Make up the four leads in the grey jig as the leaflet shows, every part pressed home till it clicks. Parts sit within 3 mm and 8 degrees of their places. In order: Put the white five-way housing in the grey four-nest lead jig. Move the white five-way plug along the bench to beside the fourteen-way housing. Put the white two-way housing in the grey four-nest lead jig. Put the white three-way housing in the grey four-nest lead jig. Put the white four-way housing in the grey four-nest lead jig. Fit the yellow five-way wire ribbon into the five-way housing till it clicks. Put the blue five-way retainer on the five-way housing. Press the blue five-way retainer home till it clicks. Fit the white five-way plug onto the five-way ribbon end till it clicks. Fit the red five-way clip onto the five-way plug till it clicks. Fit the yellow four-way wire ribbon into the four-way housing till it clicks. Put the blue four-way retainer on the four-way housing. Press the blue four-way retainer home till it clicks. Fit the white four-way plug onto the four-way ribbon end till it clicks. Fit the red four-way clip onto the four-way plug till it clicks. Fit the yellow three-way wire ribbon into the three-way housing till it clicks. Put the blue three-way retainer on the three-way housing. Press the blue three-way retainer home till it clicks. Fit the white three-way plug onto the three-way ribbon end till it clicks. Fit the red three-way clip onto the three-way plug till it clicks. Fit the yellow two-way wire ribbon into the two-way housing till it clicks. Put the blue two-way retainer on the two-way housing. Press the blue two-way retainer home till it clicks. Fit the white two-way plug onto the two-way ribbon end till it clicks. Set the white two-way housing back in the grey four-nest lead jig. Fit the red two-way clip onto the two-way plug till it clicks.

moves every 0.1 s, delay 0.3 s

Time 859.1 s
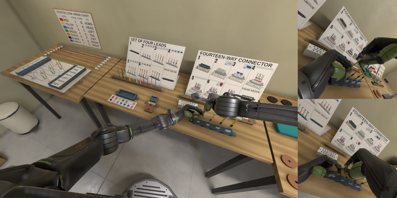C549 R570620342499599514543488589000t515539623i516555626m507545562r490543556l478542551e621552271 L569634343596507474474506404000t515460625i524447626m507449627r490457558l479459553e457608295 E506549

hold
hold
R501505497501500504500 L499499500t501490497i499504499m500505498
R502506497503499507500 L498498500m500506497r499500500
R502506497503500508500 L498498500r499500501l501500501
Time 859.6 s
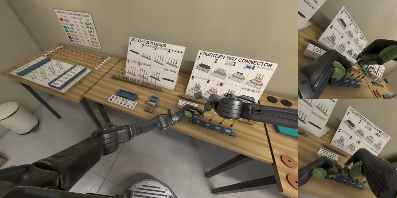C549 R570620342494598516546488588000t515539623i516555626m507545562r490543556l478542551e622553270 L569634343596506474474506404000t515461625i524448626m506449626r490457556l478459551e457608296 E506549

R501506497502500507500 Lt502489496i499505498
Lt502487496
Lr500499499
Ll500500499
R500506497
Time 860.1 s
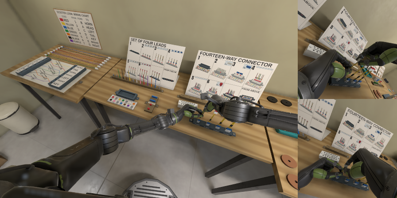C549 R570620342484596521547489588000t515539623i516555626m507545562r490543556l478542551e625554264 L569634344596507474474506404000t515461625i524448626m507449626r490458557l478459552e457608296 E506549

R500506497499500500500t504526488i506471485
R501506498499497500500t504527487i506469484
R501506498500495501500t504528487
R500506497500503501500e500500501
R500506497499511500500
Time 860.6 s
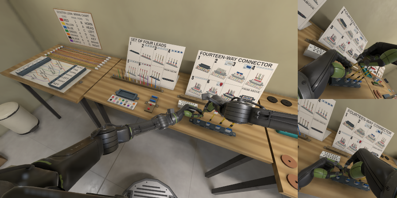C549 R570621341483596521546489588000t515539623i516555626m507545562r490543556l478542551e625554264 L569634344596507474474506404000t515460625i524447626m507449626r490457556l478459551e457608296 E506549

R499506498499502499500
R500506499499492499500
R501506498499499500500
R501506496499509501500
R499506497499502500500
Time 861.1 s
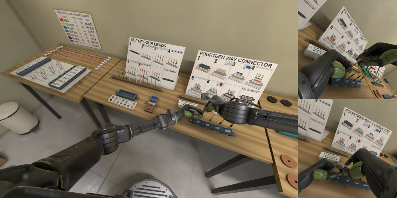C549 R570621342482596522546488588000t515539623i517555626m507545562r490543556l478542551e625554263 L569634344596506474474506404000t515460625i524447626m507449626r490457556l478459551e457608296 E506549

R499506499499492499500
R500506498499499500500
R500506497499509500500
R500506497499505500500
R500506498499497500500 Li498507497
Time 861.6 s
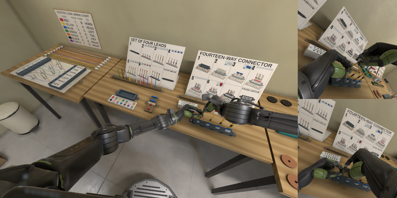C549 R570621342482596522544488589000t516539623i517555626m507545562r490543556l478542551e625555263 L569634344596507474474506404000t515460625i524446626m507449626r490457556l478459551e457608296 E506549

R500506498499496500500
Re500497501
R500502499 Lt499489496m499502499
Ri506469483
Lt497491496i498511496
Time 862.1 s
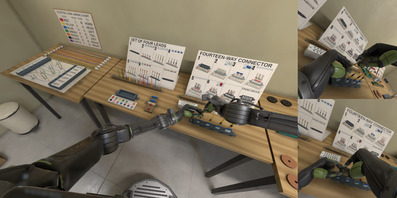C549 R570622341482596522547489588000t515539624i517555626m507545562r490543556l478542551e625555263 L569634344596507474474506404000t518459625i524444627m507452625r490457556l478459551e457608296 E506549

hold
Rt504525489i505472486 Lt496493497i498510497
Rt504521492i505476489
R499498499500500499500t503518493i504480491
R498497499499500497500t502516494i503482492 Lt495493497m500500501
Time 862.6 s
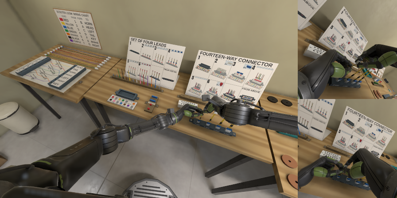C549 R570622341482596522547489588000t515538624i516555626m507545562r490543556l478542551e625554263 L569634344596507474474506404000t519456624i525445626m506453624r490457556l478459551e457608296 E506549

R497496500498500494500t502514495i503485494
R497495501497500493500t502513496i502486495
R497495501497500492500t502512496i502487495
R498495500497500491500i502487495 Lt495493497i497510496m500501499
R498495500496500491500t502511496i502488495
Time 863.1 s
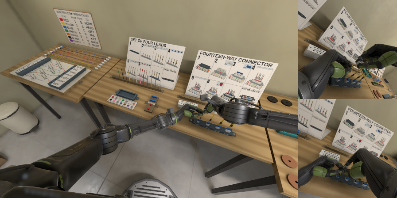C549 R570622341486597520546489588000t515537624i516554626m507545562r490543556l478542551e624553265 L569634344596507474474506404000t518456623i525445627m506452625r490457556l478459551e457608296 E506549

R498496500496500492500t502511497i502488496
R498497500497500494500i502489496 Lt500493498i499504498m500503498
R498498500499500496500
Rt501510497
hold
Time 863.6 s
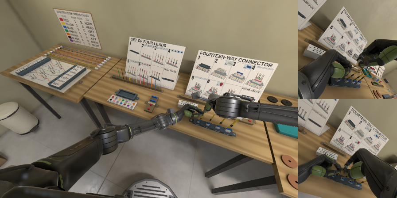C549 R570620341501599513545487589000t515537624i516555626m507545562r490543556l478542551e620551272 L569633344596506474473506404000t516456623i523450625m506453625r490457556l478459551e457608296 E506549

hold
hold
hold
hold
hold
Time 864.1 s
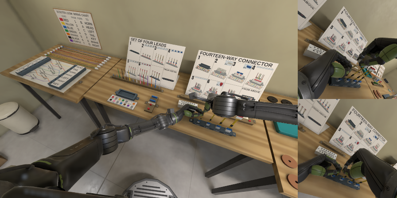C549 R570620341505599513544487589000t515537625i516555626m507545562r490543556l478542551e619551274 L569634344596506474474506404000t517456624i523448625m506453625r490457556l478459551e457608296 E506549

R499495498 L498499500
R499491498
R498487498 L497499501
R498486498 L496499502
R498488499 L494499503
R499491499 L494499503t499495498i499505499m500501499l500500501
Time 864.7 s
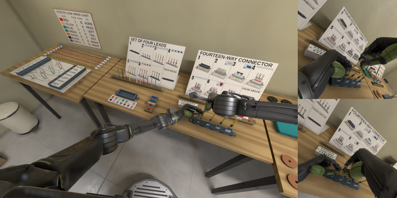C549 R570617341505599513544487589000t515537625i516555626m507545562r490543556l478542551e620550273 L569634344596506474474506404000t517456624i523448625m506453625r490457556l478459551e457608296 E506549

R499495499i501490497 L492499504r500501501
L491499505l501500501
Ri502490496 L493499503
Lt499496499i499504498m500499500r500500501l501501501
Lt499495498r500500501
